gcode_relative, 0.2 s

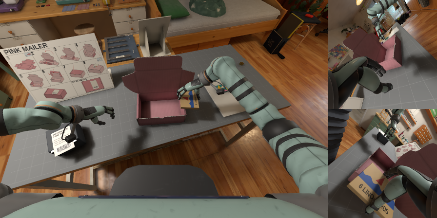R 479 -119 116, 0 1 -100, 3 100 1, 81, tips 13 -11 103, 18 84 105, 4 84 105. L 351 241 127, 11 -13 -98, -63 75 -17, 30, tips 13 -18 105, 18 -60 105, 4 -60 105. Base. Head 0 55. Camera 83 1 625, 54 0 -84, 0 -100 0

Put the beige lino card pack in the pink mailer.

T1 G91 G1 X-2.3 Y48.9 Z-4.7 A-0.3 B0.1 C5.5 S67.2
T2 G91 G1 X0.0 Y0.4 Z-0.1 A0.0 B0.0 C0.0 S30.2
